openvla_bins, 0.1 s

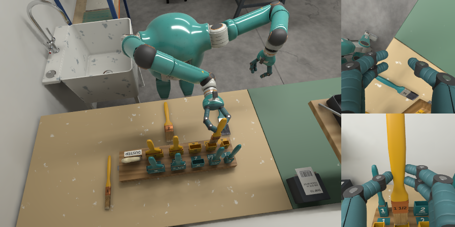R 195 58 778, 12 90 -42, -99 12 -3, 17, tips 0 -17 143, 12 18 146, -12 17 145. L 474 -220 1039, 5 46 88, 62 68 -39, 33, tips 0 26 145, 12 -25 147, -12 -25 147. Base. Camera 1010, -5 -47 -88

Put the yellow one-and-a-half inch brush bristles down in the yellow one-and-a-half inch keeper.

128 130 131 128 128 128 5 128 128 128 128 128 128 128 128 128 128 128 128 128 128 128 67 128 128 128 128 128 128 128 128 128 128 128 128
